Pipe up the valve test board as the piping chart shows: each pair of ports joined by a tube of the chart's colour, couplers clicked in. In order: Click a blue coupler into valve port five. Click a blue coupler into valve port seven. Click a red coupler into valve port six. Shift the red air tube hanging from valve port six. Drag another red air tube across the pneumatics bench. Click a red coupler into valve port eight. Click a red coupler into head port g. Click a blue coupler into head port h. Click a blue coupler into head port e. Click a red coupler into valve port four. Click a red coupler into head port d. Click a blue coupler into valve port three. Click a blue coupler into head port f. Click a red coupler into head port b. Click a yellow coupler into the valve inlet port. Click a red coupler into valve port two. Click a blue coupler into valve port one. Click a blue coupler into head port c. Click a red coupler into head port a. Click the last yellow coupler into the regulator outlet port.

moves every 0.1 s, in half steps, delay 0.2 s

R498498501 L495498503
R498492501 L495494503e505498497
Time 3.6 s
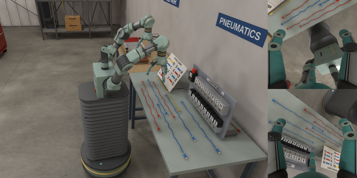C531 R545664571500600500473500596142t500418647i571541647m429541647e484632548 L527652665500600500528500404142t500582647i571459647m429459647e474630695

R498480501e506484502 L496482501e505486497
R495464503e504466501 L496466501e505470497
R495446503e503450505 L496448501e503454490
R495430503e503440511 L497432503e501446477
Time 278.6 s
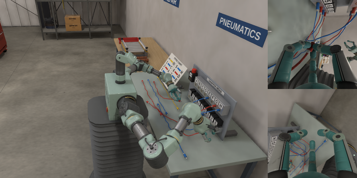C531 R605696458560579513423561483032t500476646i521512647m480512647e524673403 L599743609543544421562422490009t500510642i514495644m488496644e509696676

L521526477478456510500m516503492
L525524474478456510500
L529520473477456508500t500499500
L531520472477456508500
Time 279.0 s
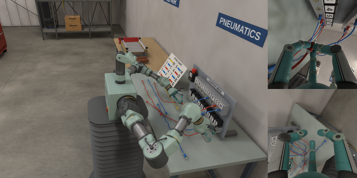C531 R605696458560579513423561483032t500476646i521512647m480512647e524673403 L604747606558538428566426514009t500510642i514495644m488495644e509701675

L534516471475456507500i482502491
L535514467475456507500
L538512465475456505500
L541512462474456503500
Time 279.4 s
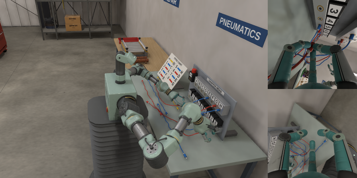C531 R605696458560579513423561483032t500476646i521512647m480512647e524673403 L610750602572533439563433539009t500510642i514495644m488495644e512706673

L547514462474456503500
L554514460475458501500
L567514464481468501500
L578512471487478500500
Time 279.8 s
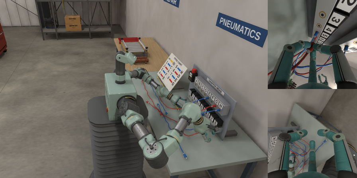C531 R605696458560579513423561483032t500476646i521512647m480512647e524673403 L617753596584527454553441562009t500510642i514495644m488495644e517715666

L574510483
L559506493
L536502498
hold
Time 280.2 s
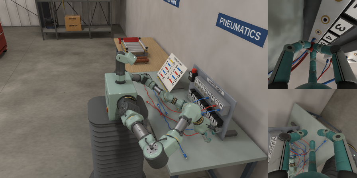C531 R605696458560579513423561483032t500476646i521512647m480512647e524673403 L629755592589525462545447571009t500510642i514495644m488495644e525721657

hold
L499496502
hold
hold
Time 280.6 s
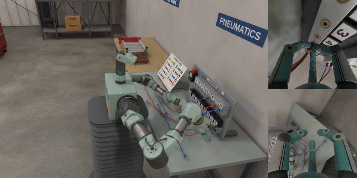C531 R605696458560579513423561483032t500476646i521512647m480512647e524673403 L632755592589524462545447572009t500510642i514495644m488495644e526721656

hold
Li481501490
hold
hold
hold
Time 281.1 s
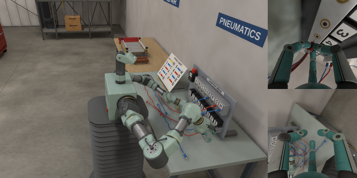C531 R605696458560579513423561483032t500476646i521512647m480512647e524673403 L632755592589525462545447572009t500510642i514495644m488495644e526721656

hold
hold
L505496506498494506500
L510496507497490510500
L517494507497490510500
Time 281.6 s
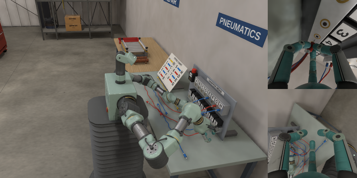C531 R605696458560579513423561483032t500476646i521512647m480512647e524673403 L633756592590525463545447572009t500510642i514495644m488495644e527721656

L517496505
L515496505
L511498503i481502490
L507498504
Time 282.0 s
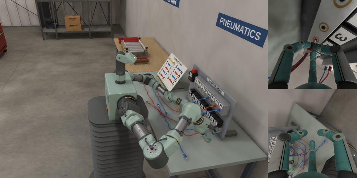C531 R605696458560579513423561483032t500476646i521512647m480512647e524673403 L636755593590528466544450574009t500510642i514495644m488495644e530718655

L505498504t501500500
hold
hold
hold
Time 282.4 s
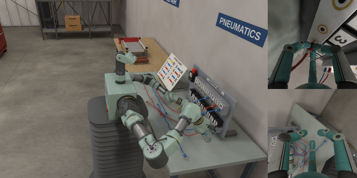C531 R605696458560579513423561483032t500476646i521512647m480512647e524673403 L637755593590528466544450574009t500510642i514494644m488495644e530717654

Lt500497498i478503487m519505489
L505496504t500495497i475505484m522507486
L509496505t500495497i474506484
L513496506m523507486
L515496505
L517498505
